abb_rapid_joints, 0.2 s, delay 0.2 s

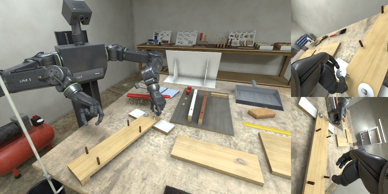R joints 86 48 -79 101 67 -58 -9, 608 -159 153, 39 -24 -89, 53 85 0, 27, tips 12 20 104, 20 59 105, 6 59 105, -8 34 56, -18 33 50. L joints 81 43 -86 95 58 -60 51, 607 149 61, -2 -6 -100, -99 17 1, 15, tips 14 -20 90, 15 -57 92, 5 -37 55, -9 -34 49, -18 -33 44. Torso joints 598. Base. Camera 1089 -268 476, -72 53 -45, 61 79 -3
T_ROB_R: MoveAbsJ [85.8,47.6,-79.2,101.0,66.9,-58.2,-9.2], vmax, fine, tool0;
T_ROB_R: g_MoveTo 26.7;
T_ROB_R: Set_thumb [12.4,19.6,104.3];
T_ROB_R: Set_index [20.2,59.1,104.8];
T_ROB_R: Set_middle [5.6,58.7,105.1];
T_ROB_R: Set_ring [-8.1,33.9,55.7];
T_ROB_R: Set_little [-17.9,32.8,50.3];
T_ROB_L: MoveAbsJ [81.0,43.2,-86.4,95.1,58.3,-59.8,50.6], vmax, fine, tool0;
T_ROB_L: g_MoveTo 14.6;
T_ROB_L: Set_thumb [14.3,-19.7,90.5];
T_ROB_L: Set_index [14.5,-57.4,91.6];
T_ROB_L: Set_middle [5.4,-36.5,54.7];
T_ROB_L: Set_ring [-8.7,-34.5,48.7];
T_ROB_L: Set_little [-18.1,-33.4,44.4];
Set_torso [598.5];
Set_base [0.0,0.0,0.0];

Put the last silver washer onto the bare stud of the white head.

T_ROB_R: g_MoveTo 26.9;
T_ROB_R: Set_thumb [12.5,19.7,104.3];
T_ROB_R: Set_ring [-8.1,33.8,55.3];
T_ROB_R: Set_little [-17.5,32.9,50.0];
T_ROB_L: MoveAbsJ [79.2,43.2,-86.2,94.3,58.2,-57.6,50.7], vmax, fine, tool0;
T_ROB_L: g_MoveTo 0.0;
T_ROB_L: Set_thumb [14.2,-21.1,89.8];
T_ROB_L: Set_index [14.7,-53.3,90.2];
T_ROB_L: Set_middle [5.4,-36.5,55.2];
T_ROB_L: Set_ring [-8.9,-34.7,48.5];
T_ROB_L: Set_little [-17.8,-33.3,44.3];
Set_base [-0.1,0.0,0.0];
